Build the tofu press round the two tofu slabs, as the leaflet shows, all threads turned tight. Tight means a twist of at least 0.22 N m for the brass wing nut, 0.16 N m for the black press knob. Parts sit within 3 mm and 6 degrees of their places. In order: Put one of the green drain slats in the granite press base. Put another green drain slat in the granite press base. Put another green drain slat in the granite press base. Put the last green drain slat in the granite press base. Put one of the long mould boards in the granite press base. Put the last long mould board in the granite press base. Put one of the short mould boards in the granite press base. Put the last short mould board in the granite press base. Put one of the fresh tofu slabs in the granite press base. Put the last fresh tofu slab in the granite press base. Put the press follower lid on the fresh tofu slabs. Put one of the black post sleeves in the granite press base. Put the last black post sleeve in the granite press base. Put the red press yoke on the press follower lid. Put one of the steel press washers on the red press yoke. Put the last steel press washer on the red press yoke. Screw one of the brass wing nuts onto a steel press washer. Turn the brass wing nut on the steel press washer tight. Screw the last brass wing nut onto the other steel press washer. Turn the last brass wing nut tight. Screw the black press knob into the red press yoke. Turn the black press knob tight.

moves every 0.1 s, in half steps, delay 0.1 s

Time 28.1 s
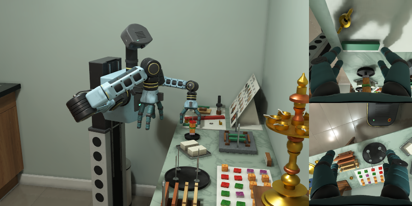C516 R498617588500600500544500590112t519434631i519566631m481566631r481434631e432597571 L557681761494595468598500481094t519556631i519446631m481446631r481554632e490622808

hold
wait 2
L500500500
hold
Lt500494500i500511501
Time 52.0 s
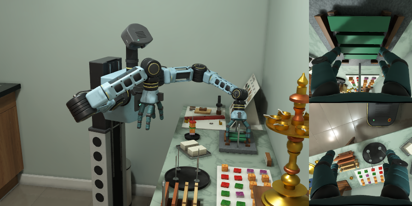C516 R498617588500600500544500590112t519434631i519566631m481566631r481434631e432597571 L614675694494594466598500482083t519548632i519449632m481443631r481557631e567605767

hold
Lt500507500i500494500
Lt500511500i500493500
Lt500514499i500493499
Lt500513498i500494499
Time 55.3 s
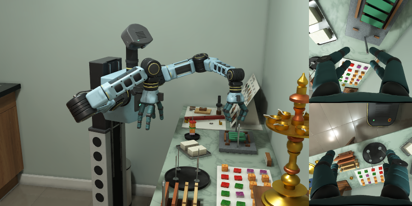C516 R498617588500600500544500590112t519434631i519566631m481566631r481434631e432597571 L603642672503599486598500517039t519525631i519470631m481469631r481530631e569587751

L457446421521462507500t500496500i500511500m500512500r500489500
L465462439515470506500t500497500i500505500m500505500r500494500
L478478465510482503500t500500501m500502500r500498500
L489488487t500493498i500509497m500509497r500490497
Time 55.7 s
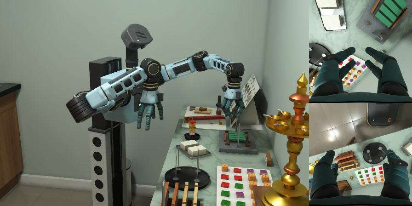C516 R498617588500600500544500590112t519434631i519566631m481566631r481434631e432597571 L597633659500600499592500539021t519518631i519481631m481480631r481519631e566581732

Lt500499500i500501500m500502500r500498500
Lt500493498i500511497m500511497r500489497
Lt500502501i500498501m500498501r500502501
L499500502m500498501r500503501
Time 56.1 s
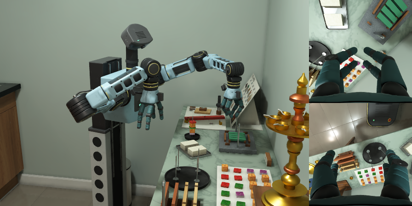C516 R498617588500600500544500590112t519434631i519566631m481566631r481434631e432597571 L596632658500600501591499540010t519513630i519487630m481487630r481512630e566580728

Lt500504501
hold
L500500504
hold
hold
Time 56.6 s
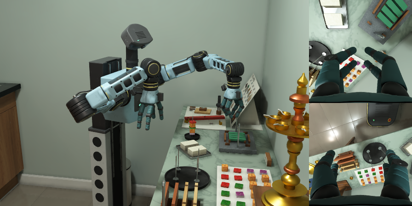C516 R498617588500600500544500590112t519434631i519566631m481566631r481434631e432597571 L596633658500600501592499540017t519517631i519483631m481484631r481517631e566580728

L501500503
hold
hold
hold
B500498497
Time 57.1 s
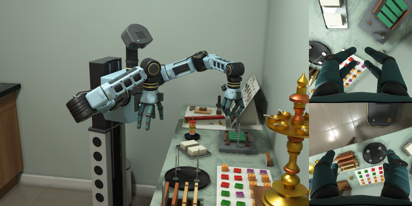C516 R498617588500600500544500590112t519434631i519566631m481566631r481434631e432597571 L596633658500600501592499540017t519517631i519483631m481484631r481517631e566580728

B502492487
B504484473
B506475459
B507468447
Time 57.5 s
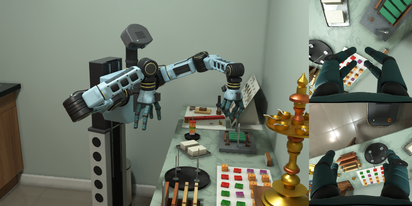C516 R493616585500600500547501588112t519434631i519566631m481566631r481434631e427597569 L594633651500600500593500537018t519517631i519483631m481484631r481517631e566580721

B508461437
B509457430
B509455426
B509454424
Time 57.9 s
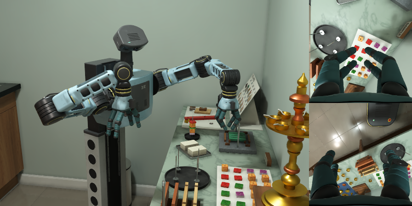C516 R468617564500600500562500578112t519434631i519566631m481566631r481434631e400597562 L579633612500600500598500520018t519517631i519483631m481484631r481517631e564580687

B509455425
B508458430
B508462438
B507468448
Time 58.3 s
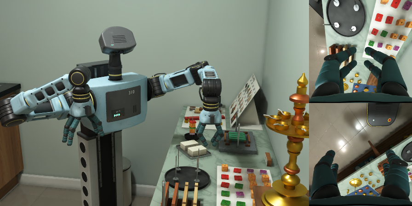C516 R433617547500600501578500563112t519434631i519566631m481566631r481434631e367597560 L552633569501600501600499498018t519517631i519483631m481484631r481517631e554580646

B506475459
B503484472
B502493487
hold
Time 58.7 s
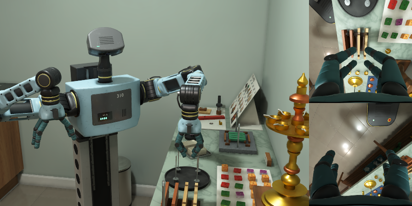C516 R411617541500600500585500553112t519434631i519566631m481566631r481434631e347597562 L532633548501600501599499485018t519517631i519483631m481484631r481517631e544580624

hold
hold
hold
hold
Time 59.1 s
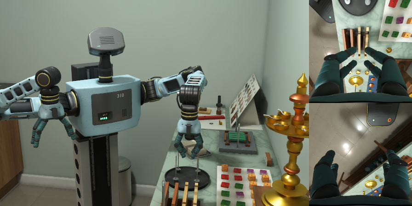C516 R412617542500600500585500552112t519434631i519566631m481566631r481434631e347597562 L533633548500600500599500485018t519517631i519483631m481484631r481517631e544580623

hold
hold
hold
L500520504
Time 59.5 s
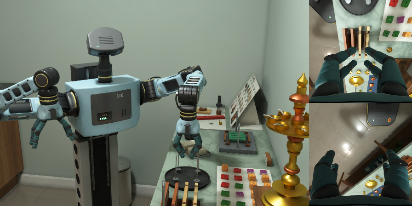C516 R411617541500600500585500552112t519434631i519566631m481566631r481434631e347597562 L532633547501600500599499485018t519517631i519483631m481484631r481517631e544580623

L498544503
L497574505
L499592506
L501602507499502502500
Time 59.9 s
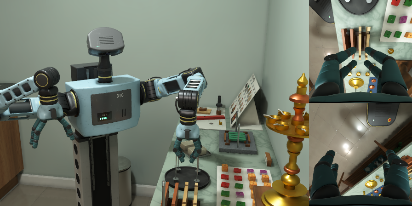C516 R411617541500600500585500552112t519434631i519566631m481566631r481434631e347597562 L531639548501600501599499485018t519517631i519483631m481484631r481517631e545583623

L501602507
L499588506
L499566506
L498540503
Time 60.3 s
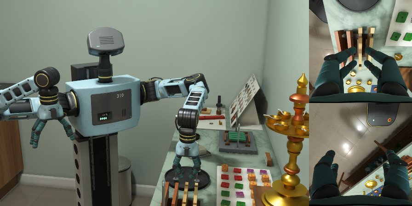C516 R411617541500600500585500552112t519434631i519566631m481566631r481434631e347597562 L531656548500600501599500484018t519517631i519483631m481484631r481517631e547590622

hold
hold
hold
hold
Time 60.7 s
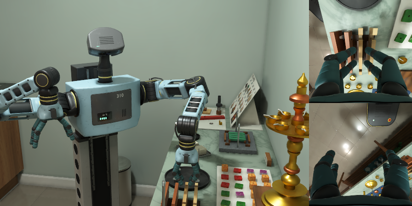C516 R411617541500600500585500552112t519434631i519566631m481566631r481434631e347597562 L531661548500600500599500484018t519517631i519483631m481484631r481517631e547592622

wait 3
L502496505
hold
L501498503
hold
hold
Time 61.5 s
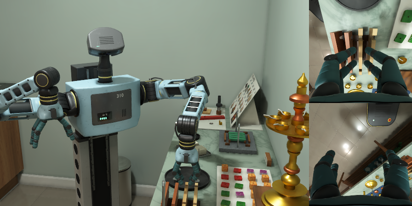C516 R411617541500600500585500552112t519434631i519566631m481566631r481434631e347597562 L531661549500600500599500484018t519517631i519483631m481484631r481517631e548592622

hold
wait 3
L501514503
L502528501
L502542501
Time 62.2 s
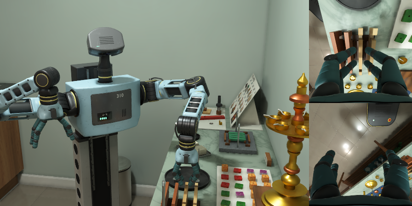C516 R411617541500600500585500552112t519434631i519566631m481566631r481434631e347597562 L531662548500600500599500484018t519517631i519483631m481484631r481517631e547592622

L502544501
L501542503
L501536503
L501522503
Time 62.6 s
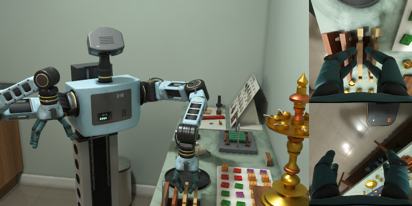C516 R411617541500600500585500552112t519434631i519566631m481566631r481434631e347597562 L531670548500600500599500484018t519517631i519483631m481484631r481517631e547595621

hold
L501502503
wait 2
Lt500495500i500504500m500505500r500495500
hold
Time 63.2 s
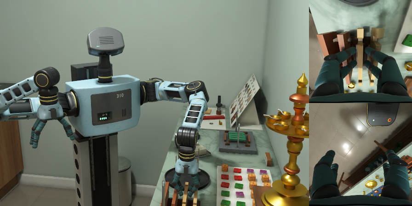C516 R411617541500600500585500552112t519434631i519566631m481566631r481434631e347597562 L531672548500600500599500484018t519517631i519483631m481484631r481517631e547597620

Lt500495500i500504500m500505500r500495500
Lt500495500i500504500m500505500r500495500
Lt500499500i500501500m500502500r500498500
Lt500490495i500517493m500517492r500483492
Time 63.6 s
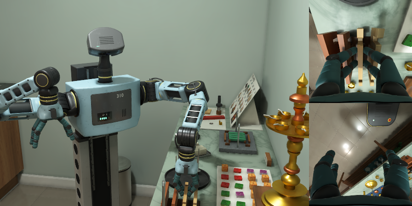C516 R411617541500600500585500552112t519434631i519566631m481566631r481434631e347597562 L531672548500600500599500484009t519512631i519486631m481487632r481513632e547597620

Lt500480488i500531481m500532480r500469480
Lt500473483i500539471m500540470r500461470
Lt500475484i500538472r500462471
Lr500463472
hold
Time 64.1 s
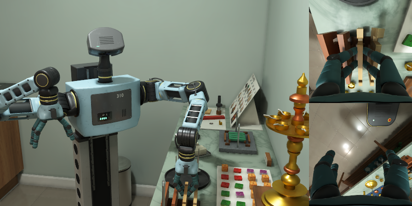C516 R411617541500600500585500552112t519434631i519566631m481566631r481434631e347597562 L531672548500600500599500484005t519510630i519489630m481489631r481510630e547597620

Lt500476485
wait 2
L501470503
L503438506
L508398514
L517374528
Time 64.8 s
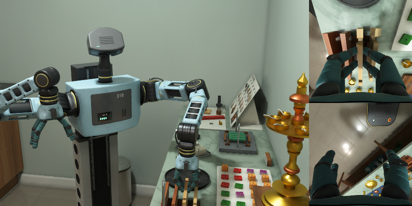C516 R411617541500600500585500552112t519434631i519566631m481566631r481434631e347597562 L532666548500600500599500484005t519510630i519489630m481489631r481510630e547595621

L528366548e522434551
L541368566
L553382585
L563400600
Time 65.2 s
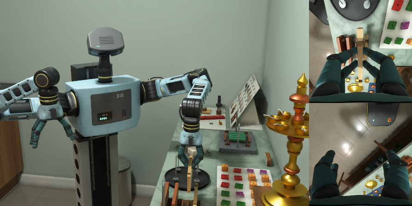C516 R411617541500600500585500552112t519434631i519566631m481566631r481434631e347597562 L537644556500600499599500484005t519510630i519489630m481489631r481510630e551584630

L573432614
L579458625
L584480632
L585488635502502501500
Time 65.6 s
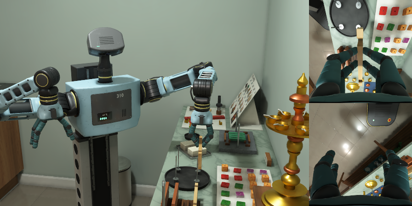C516 R411617541500600500585500552112t519434631i519566631m481566631r481434631e347597562 L549633575500600499599500484005t519510630i519489630m481489631r481510630e559580649

L585492635
L584492636
L585492635
L585492635
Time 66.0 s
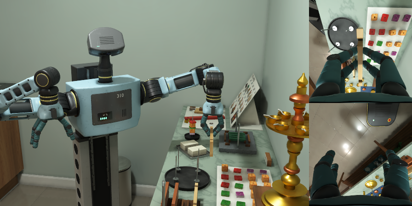C516 R411617542500600500585500552112t519434631i519566631m481566631r481434631e347597562 L563631598500600499599500483005t519510630i519489630m481489631r481510630e565587672

L583492634
L583492634t500476486i500538472m500539470
L583492634503502499500
L581494630
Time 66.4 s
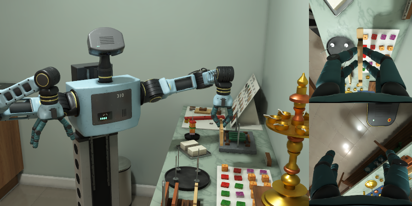C516 R411617542500600500585500552112t519434631i519566631m481566631r481434631e347597562 L578630621499600499599500483005t519510630i519489630m481489631r481510630e563597690

L568494612
L552496587
Re503500499 L542496569e484514528
Re503500499 L537496562e485502526
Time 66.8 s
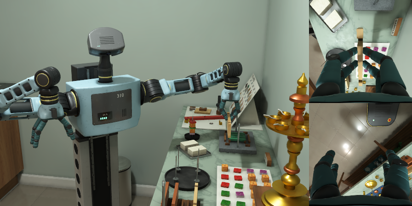C516 R411617542500600500585500552112t519434631i519566631m481566631r481434631e347597562 L589629639499600499598501482005t519510630i519489630m481489631r481510630e559605701

Re503500499 L546496574e481496533
Re500502500 L560494598e477492537
L573494619e472494537
L581494630501502498500e477492533
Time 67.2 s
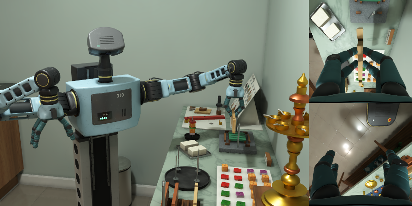C516 R411617542500600500585500552112t519434631i519566631m481566631r481434631e347597562 L597628652499600500598501482005t519510630i519489630m481489631r481510630e556606706

Re502496501 L582496633e482492524
L583498634
L581510630
L578530624t500477487i500538471
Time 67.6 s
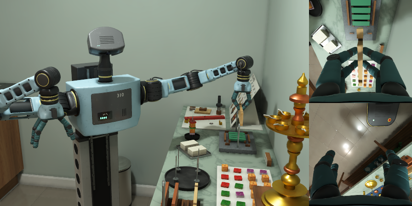C516 R411617542500600500585500552112t519434631i519566631m481566631r481434631e347597562 L612628675499600499598501481005t519510630i519489630m481489631r481510630e553604711

L570560612
L560592598
L549612585
L541622574
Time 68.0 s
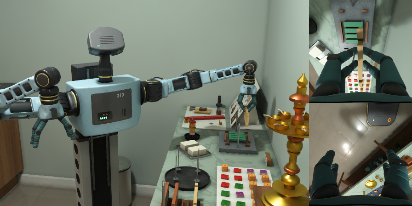C516 R412617542500600500585500552112t519434631i519566631m481566631r481434631e347597562 L624639693499600499598501481005t519510630i519489630m481489631r481510630e553604711

L534616558
L521600539
L511570522
hold
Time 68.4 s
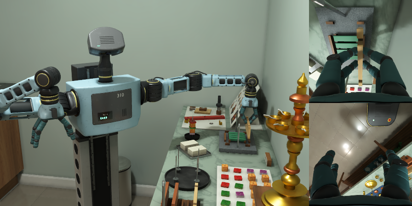C516 R412617542500600500585500552112t519434631i519566631m481566631r481434631e347597562 L629658703499600500598501481005t519510630i519489630m481489631r481510630e553605710

L498512503
L497502501
hold
hold
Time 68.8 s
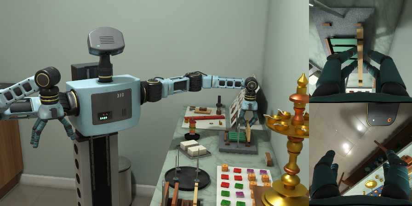C516 R412617542500600500585500552112t519434631i519566631m481566631r481434631e347597562 L629662703500600500598500481005t519510630i519489630m481489631r481510630e553605710

hold
hold
L496496500
L495496497
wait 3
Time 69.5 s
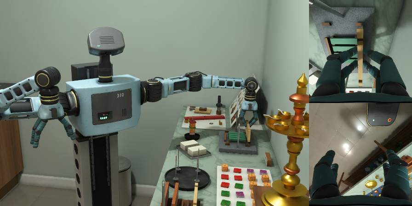C516 R412617542500600500585500552112t519434631i519566631m481566631r481434631e347597562 L629662703500600500598500481005t519510630i519489630m481489631r481510630e553605710

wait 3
Lt500477488m500539469
hold
hold
L498498503500502500500
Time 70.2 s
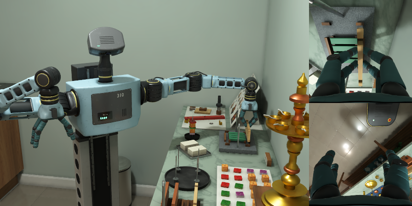C516 R412617542500600500585500552112t519434631i519566631m481566631r481434631e347597562 L629662703500600500598500481005t519510630i519489630m481489631r481510630e553605710

L499500506499502502500
L501504507
L500506504501500503500
L498508503
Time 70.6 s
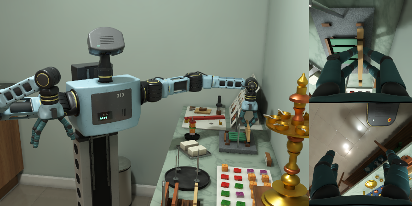C516 R412617542500600500585500552112t519434631i519566631m481566631r481434631e347597562 L630662704499600500598501481005t519510630i519489630m481489631r481510630e554605710

L496508503
L495506502
L495504502
L493502501
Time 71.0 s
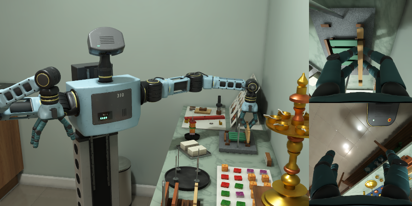C516 R412617542500600500585500552112t519434631i519566631m481566631r481434631e347597562 L629664704498600500598502481005t519510630i519489630m481489631r481510630e554605709

hold
L495502502
L497502501
L497506501
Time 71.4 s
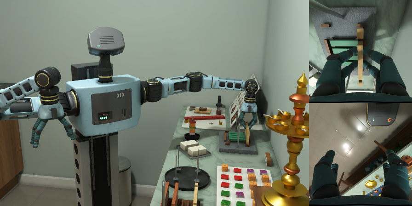C516 R412617542500600500585500552112t519434631i519566631m481566631r481434631e347597562 L629665704498600500598502481005t519510630i519489630m481489631r481510630e554605710

L499506502
L499508502
L499508502
L497510501
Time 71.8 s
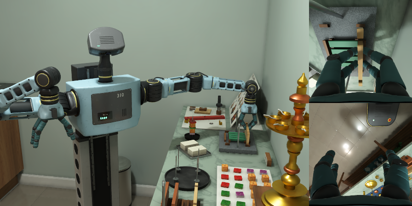C516 R412617542500600500585500552112t519434631i519566631m481566631r481434631e347597562 L629666704498600500598502481005t519510630i519489630m481489631r481510630e554605709

L497510501
hold
L497502501
L497500501
